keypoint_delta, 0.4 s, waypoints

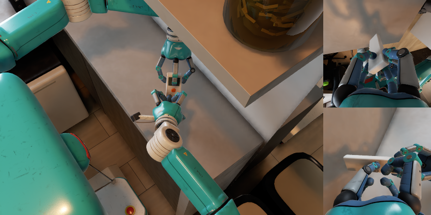R 15 850 450, 7 50 86, 72 -62 30, 5, tips 0 1 123, 19 0 91, 0 19 91, -19 0 91. L 30 816 495, -5 84 -54, 100 2 -6, 39, tips 0 25 122, 10 0 122, 0 -27 122, -14 0 123. Camera 983, -1 90 44, 100 1 0

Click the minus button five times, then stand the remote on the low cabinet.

R500501503497502498504497500t500499501i499500500m500500501r501500500 L500500499485498500515499498t500472484i466500472m497540474r539500463
